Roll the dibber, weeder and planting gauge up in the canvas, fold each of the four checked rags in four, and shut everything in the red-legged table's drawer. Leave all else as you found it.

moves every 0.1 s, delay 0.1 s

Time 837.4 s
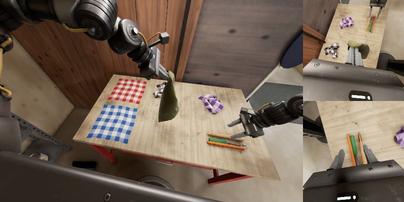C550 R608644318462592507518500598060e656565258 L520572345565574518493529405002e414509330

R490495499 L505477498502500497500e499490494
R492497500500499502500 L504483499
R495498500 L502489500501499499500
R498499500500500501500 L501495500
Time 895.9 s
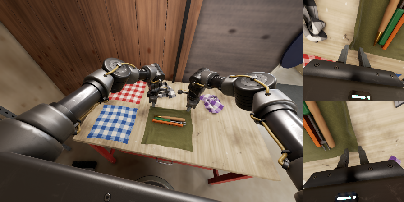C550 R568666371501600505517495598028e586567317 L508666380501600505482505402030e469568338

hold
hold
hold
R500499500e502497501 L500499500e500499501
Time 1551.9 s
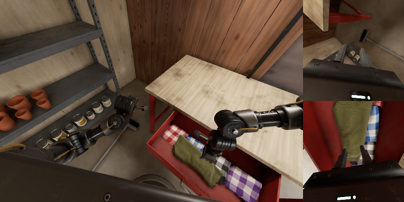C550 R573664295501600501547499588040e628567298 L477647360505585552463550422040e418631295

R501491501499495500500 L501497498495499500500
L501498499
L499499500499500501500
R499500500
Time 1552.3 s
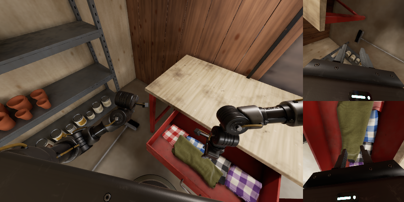C550 R573661296500600500542500591040e628565298 L477646359504589546464544418040e420630297

L500500500
hold
B500500498
B500500490
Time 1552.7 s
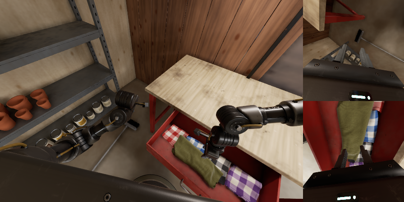C550 R573661296500600500542500591040e628565298 L477646359503589546463544418040e420630297

B500500476
B500500461
R502500499 L502499500 B500500448
L503499500 B500500438
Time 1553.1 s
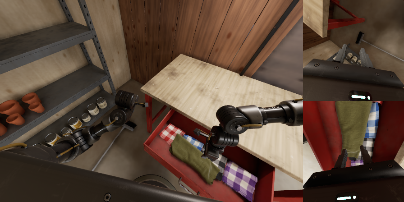C550 R574661295500600500542500591040e630565295 L477646359503589546463544418040e422630298

B500500432
B500500429
B500500428
L500500499 B500500431
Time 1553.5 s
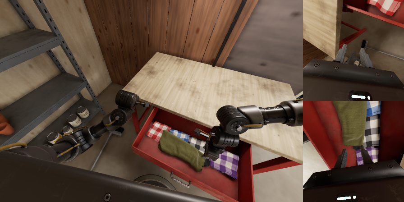C550 R574661295500600500542500591040e630565294 L477646359503589546463544418040e423630299

B500500438
B500500447
L499500500 B500500459
L498500500 B500500473
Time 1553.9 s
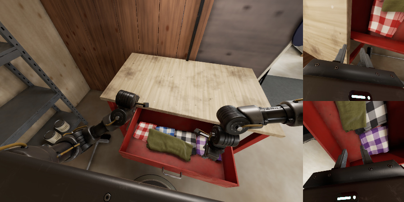C550 R573661295500600500542500591040e629565296 L477646359503589546463544418040e421630298

B500500488
R499500501 L497500500 B507500497
L498500500 B521500501
B536500501
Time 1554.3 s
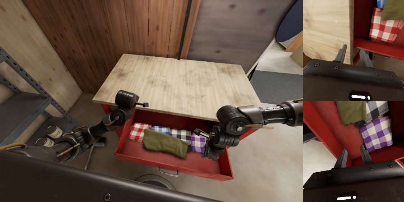C550 R574661296500600500542500591040e628565301 L477645360503589546463544418040e421630300

B543500501
B541500500
B530500500
B513500500
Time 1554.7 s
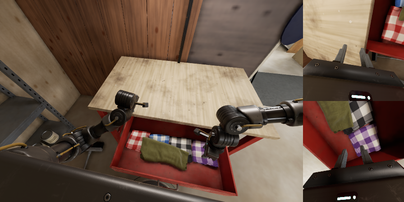C550 R573661295500600499542501591040e628565297 L476646358503589545463543418040e420630296

hold
hold
hold
hold
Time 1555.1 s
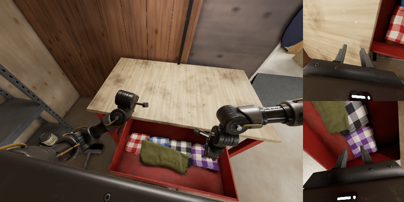C550 R574661296500600500542500591040e628565299 L477645360503589546463544418040e420630298

hold
hold
hold
hold
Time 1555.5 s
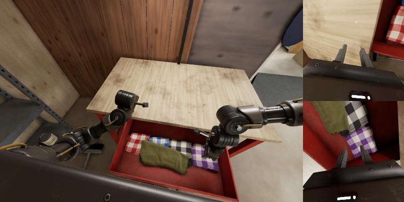C550 R573661296500600500542500591040e628565298 L477646359503589546463544418040e420630297

hold
hold
hold
L501498501501500500500
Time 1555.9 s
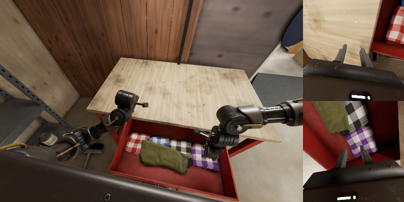C550 R573661296500600500542500591040e628565298 L477646359503589546463544418040e420630297

L503496504503499499500
L505494508506498498500
L507491511508497498500
L510488513510497497500
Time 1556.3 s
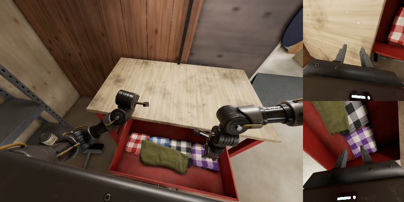C550 R573661296500600500542500591040e628565298 L478644361504586551466549420040e419629299

L514485515512497495500e498494507
L518482515513498493500e497495507
L522479515515499491500e496492510
L526478514515500488500e494490512
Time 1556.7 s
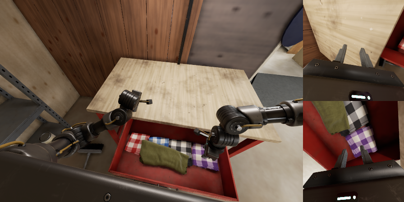C550 R573661296500600500542500591040e628565298 L484637368507576565473564428040e418625303

L530477512515501486500e494488512
L535477507514503483500e493488512
L539477501513506481500e492487513
L542480494510509479500e492486513
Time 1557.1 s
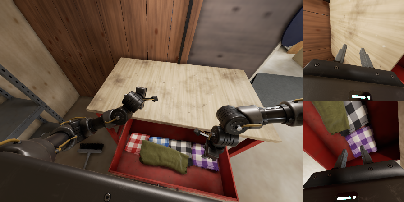C550 R573661296500600500542500591040e628565298 L497628372523557579487582444040e415620309

L545483487506512478500e492485513
L547487478502515477500e492483513
L546492469497517477500e491481514
L544498460492520478500e491478516
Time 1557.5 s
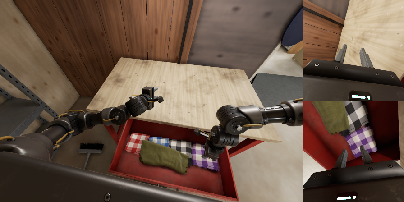C550 R573661296500600500542500591040e628565298 L516622366551540576505587451040e412612315

L538504453487521481500e491475517
L532510447481522485500e492473519
L525516442477523489500e494470520
L514521440473522495500e496468520
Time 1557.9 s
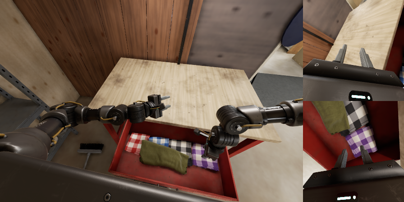C550 R573661296500600500542500591040e628565298 L531624346579536549509573432040e409602322

L503524439471521501500e498464521
L492527442470518508500e501461522
L481529448471515514500e505458523
L470528456473512520500e509454523
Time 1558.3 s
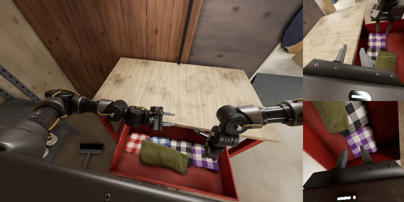C550 R573661296500600500542500591040e628565298 L531634322586551510487540409040e409588330

L461526467477509525500e512451522
L456521481484505528500e515448521
L455515494491502528500e518449518
L455510504496500527500e519453514
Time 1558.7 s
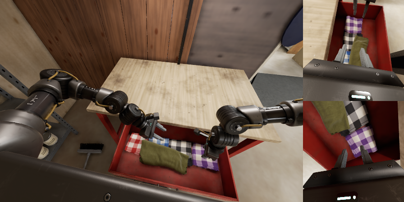C550 R573661296500600500542500591040e628565298 L515644311564575484470505405040e414569338

L457505512500499525500e518454511
L460500517503498523500e518455509
L463496520505497520500e517460505
L465494521506496518500e514463503
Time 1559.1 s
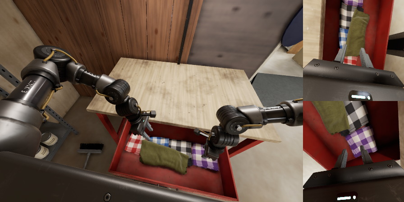C550 R573661296500600500542500591040e628565298 L498645316536592486473495404040e420551341

L469493520506496516500
L474492518506496513500
L479493515505497511500
L484493511504498508500e509483499
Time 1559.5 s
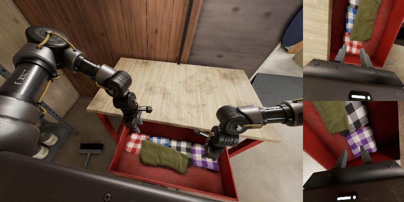C550 R573661296500600500542500591040e628565298 L485643324517598495480498402040e424541342

L490495508503498505500e507486499
L495497504
L498499502500500501500
hold
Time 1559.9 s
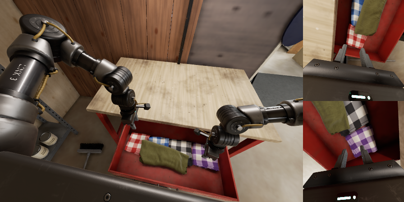C550 R573660296500600500542500591040e628565298 L482640326511599498482500402040e425537341

hold
L501500499
hold
R499501499500500501500 L501502498
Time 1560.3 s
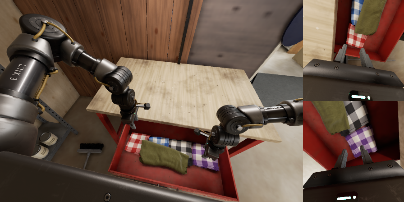C550 R573660296500600500542500591040e628565298 L482640326510599498482500402040e425537341

R497502498500499502500 L501505496500500499500
R494505496501498504500 L503510491500500497500
R492507495502498506500 L504515487499500496500
R490509494502497508500 L505520484499500495500
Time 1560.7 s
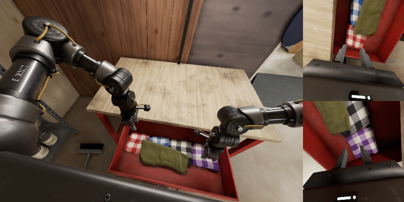C550 R572662294496600500540501592040e630568295 L483643324513599498482500402040e425541342

R489510493502496510500 L506523482499500494500
R488512492502496511500 L507524480499500494500
R487512491503496511500 L507524479499500494500
R487511492503497510500 L507524480499500494500
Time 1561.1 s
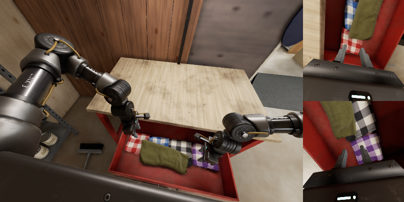C550 R567666292483598502535504594040e637575287 L485653316521598496482500402040e423554342

R487511492503497510500 L507525480499500494500
R487512492503496511500 L507524482499500494500e494531495
R487512492503496511500 L506522482499499494500e492529494
R488512493503497510500 L506521484499499495500e493528493
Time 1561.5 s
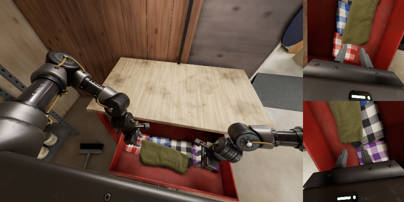C550 R562672288468595505529505595040e642582276 L488663308529596495482500402040e421567340

R487512493503497510500 L506520485499500495500e493528492
R488512493504497510500 L506519486500500495500
R488512493504497510500 L506519486500500496500
R489512493504498510500 L506518486499500496500
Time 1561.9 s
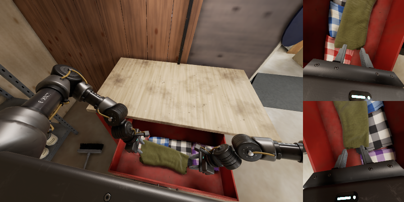C550 R557677285455589508524504597040e645589268 L491671302535593494482500402040e419578337

R488512494504498510500 L506518486499500496500
R488512494504498510500 L506518487499500495500
R488511493503497510500 L506518487499500495500
R489511493503498509500 L505517489500500496500
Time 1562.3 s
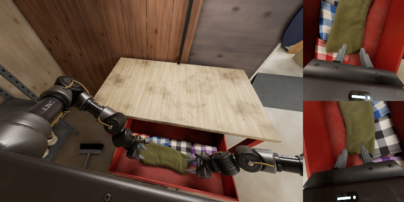C550 R552682283443581510521502598040e645595261 L493679297541591493482500402040e415589332

R490509495503498507500 L504514490500500497500
R493507496503499505500 L503510493500500498500
R496504498502499504500 L502506495e500506497
R498502498 L501503497500500499500e501502499
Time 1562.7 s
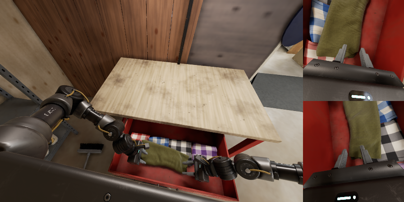C550 R548685281435575512518500598040e644599257 L495684293544590492482500402040e414594329

L501501499
hold
hold
L499500500500500502500
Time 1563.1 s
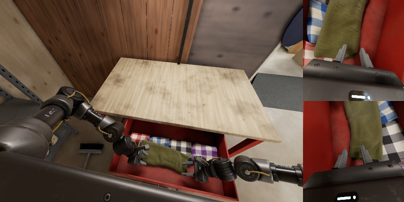C550 R548686281434574512518500598040e644599257 L495685293544589492482500402040e415594329

L497501500501500504500
L495502499501500508500e514500504
L492503498501500511497e520500505
L490503498502500514500e532498508
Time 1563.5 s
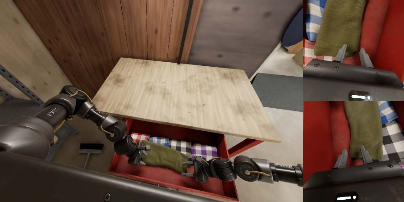C550 R548686281434574512518500598040e644599257 L493686292535593493482500402040e420594331

L489504499503500517500
L489504500504500518497
L490505501503500516500
L491506500503500514500
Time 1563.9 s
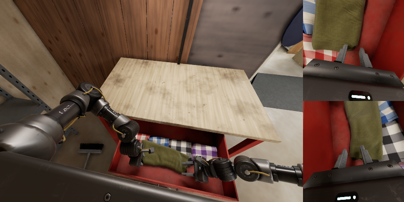C550 R548686281434574512518500598040e644599257 L489688292514599497482500402036e438592334

L493507500502500512500
L495509500502500509500
L497509500501500505500
L499509499500500503500
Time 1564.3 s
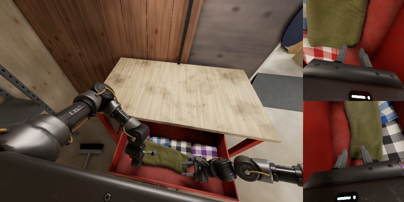C550 R548686281434574512518500598040e644599257 L487691292501600500482500402036e448593333

L499508499
L499507500
L500507500e496508496
L500506500e494510495
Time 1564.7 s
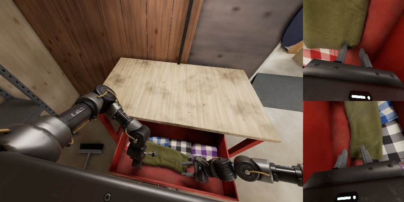C550 R548686281434574512518500598040e644599257 L487694292500600500482500402036e448596332

L500505500e493510495
L500504500e495507496
hold
hold
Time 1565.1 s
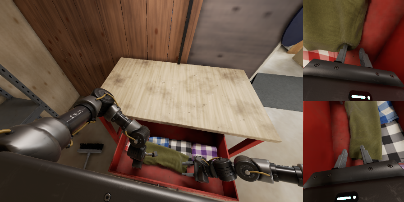C550 R548686281434574512518500598040e644599257 L487695292500600500482500402036e446599331

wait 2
L499501500500500500500
L499501500500500500495
L500501501
L500501502500500500490
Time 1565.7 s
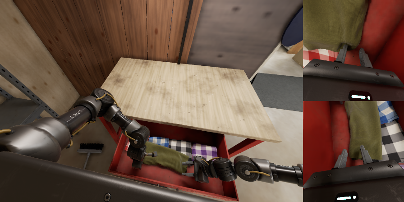C550 R548686281434574512518500598040e644599257 L487695292500600500482500402031e446599331

L500501502
L500501502500500500495
L500501503
L500501503500500500495
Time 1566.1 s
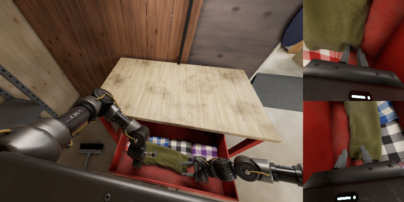C550 R548686281434574512518500598040e644599257 L487695293500600501482501402021e446598331

L501501504
L500501503499500501496
L500501503
L500501503500500500494
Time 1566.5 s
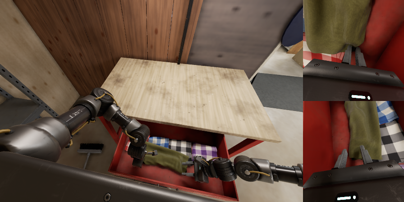C550 R548686281434574512518500598040e644599257 L487695294500600500482500402013e446598331

L501501504500500500494
L500501504500500500495
L500501504
L500501503
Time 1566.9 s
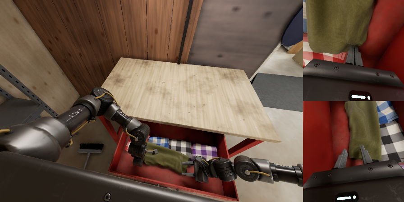C550 R548686281434574512518500598040e644599257 L487695295500600500482500402001e445597331

hold
hold
L500501501
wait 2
L500500501
hold
L500498500
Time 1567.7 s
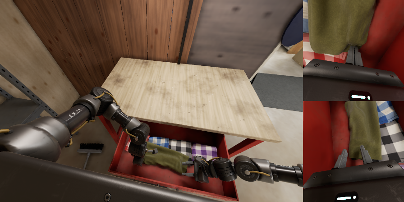C550 R548686281434574512518500598040e644599257 L487695296500600500482500402001e445597332

L499496499
L499495498
L499495498
L499494498
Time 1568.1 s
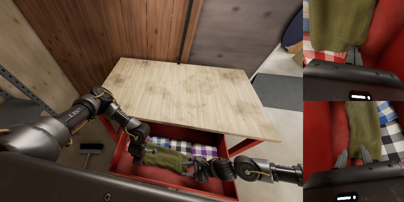C550 R548686281434574512518500598040e644599257 L487694295500600500482500402001e445596332

L499493498
L498493497
L498493496
L497493496
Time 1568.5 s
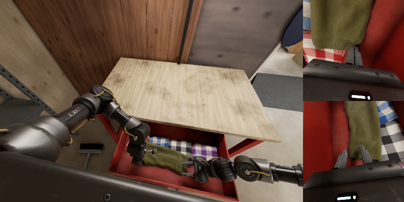C550 R548686281434574512518500598040e644599257 L486691294500600500482500402001e446595333

L497493495
L497494496
L497495496
L498496497
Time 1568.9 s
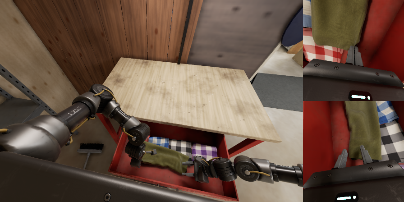C550 R548686281434574512518500598040e644599257 L485688292500600500482500402001e446594333

L499497498
hold
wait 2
L499499499
L499498499
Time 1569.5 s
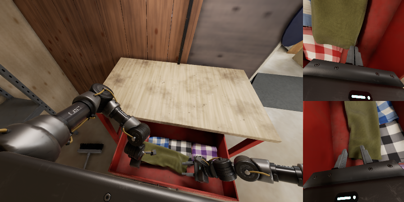C550 R548686281434574512518500598040e644599257 L485687292500600500482500402001e446594333

L499496499
L498494498
L497492497
L497490497
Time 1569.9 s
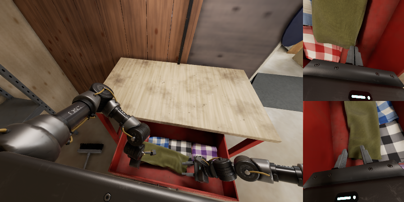C550 R548686281434574512518500598040e644599257 L484686291500600500482500402001e446593334

L498490497
L498490497
L497491497
L497490497
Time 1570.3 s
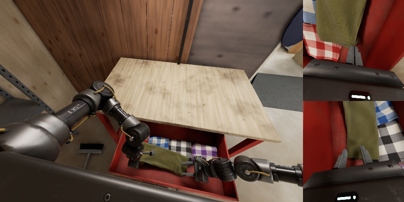C550 R548686281434574512518500598040e644599257 L483681290500600500482500402001e448590335

L498491497
L498493497
L499495498
L499496499
